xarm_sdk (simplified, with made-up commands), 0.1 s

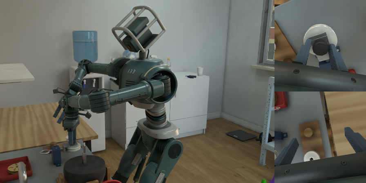R 449 -240 161, 54 1 -84, 2 -100 0, 104. L 414 -25 102, 1 1 -100, 51 86 1, 40. Base. Camera 707 1333 679, -43 -88 -23, -90 44 1
right.set_servo_cartesian([448.8, -239.9, 161.2, 179.8, -32.7, 1.3])
right.set_gripper_position(804)
left.set_servo_cartesian([414.3, -25.2, 102.0, 179.1, 0.2, 149.0])
left.set_gripper_position(306)
base.move(0.0, 0.0, 0.0)

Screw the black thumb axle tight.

right.set_servo_cartesian([448.8, -239.8, 161.2, 179.8, -32.7, 1.3])
left.set_servo_cartesian([414.3, -25.2, 102.0, 179.4, 0.9, 176.0])
left.set_gripper_position(360)
